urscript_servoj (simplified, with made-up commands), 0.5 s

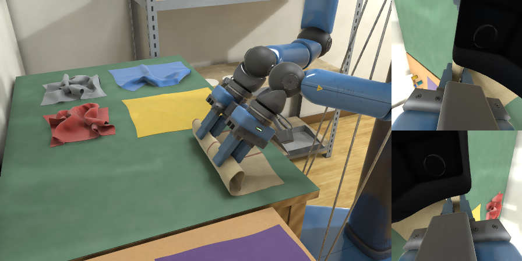R joints -30 -3 105 -20 -69 -57, 511 -53 841, 63 -2 -78, 78 -2 63, 19. L joints -26 -4 106 -17 -67 -64, 515 69 841, 62 -1 -78, -78 3 -62, 23. Torso joints 687. Base. Camera 808 668 1312, -30 -81 -50, -93 36 -2
right: servoj([-0.5177, -0.0566, 1.8342, -0.3549, -1.1970, -0.9954])
right: rq_move(205)
left: servoj([-0.4535, -0.0680, 1.8490, -0.2883, -1.1750, -1.1187])
left: rq_move(191)
set_torso([0.687])
set_base([0.000, 0.000, 0.0000])

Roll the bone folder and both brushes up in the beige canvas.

right: servoj([-0.5949, -0.1590, 1.7883, -0.6656, -0.8880, -0.7260])
right: rq_move(221)
left: servoj([-0.5135, -0.1838, 1.8106, -0.5622, -0.8093, -0.8661])
left: rq_move(207)
set_base([0.000, 0.000, 0.0001])
